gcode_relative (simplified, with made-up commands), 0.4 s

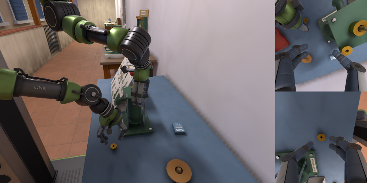R 365 -133 783, 0 1 -100, -100 1 0, 40, tips 0 -29 145, 12 29 147, -12 28 146. L 496 -98 954, 0 1 -100, 56 83 0, 65, tips 0 40 145, 12 -43 146, -12 -42 146. Base. Camera 379 -579 1259, 18 86 -49, 98 -20 1

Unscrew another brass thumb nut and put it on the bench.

T1 G91 G1 X0.5 Y-0.3 Z-0.2 A0.0 B0.0 C0.0 S40.7
T2 G91 G1 X8.2 Y31.5 Z-3.7 A0.0 B0.0 C0.0 S69.6
T2 M100 (thumb) 0.0 4.7 0.0
M100 (base) 0.3 -0.2 0.0
